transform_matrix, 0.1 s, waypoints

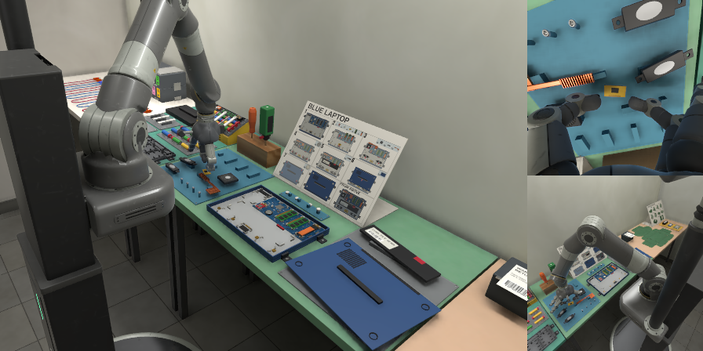R 489 332 30, 0 0 -100, 29 96 0, 42, tips 0 -34 158, 30 125 156, 0 32 160, -30 123 159. Base. Camera -224 -868 737, 56 68 -47, 79 -61 5
matrix: -0.956 0.292 0.002 0.489 0.292 0.956 0.003 0.332 -0.001 0.004 -1.000 0.030; gripper: 0.042; thumb: 0.000 -0.034 0.158; index: 0.030 0.125 0.156; middle: 0.000 0.032 0.160; ring: -0.030 0.123 0.159
base: 0.000 0.000 0.000

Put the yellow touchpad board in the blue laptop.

matrix: -0.956 0.292 0.002 0.489 0.292 0.956 0.003 0.332 -0.001 0.004 -1.000 0.004; gripper: 0.043; index: 0.030 0.125 0.157; ring: -0.030 0.127 0.155
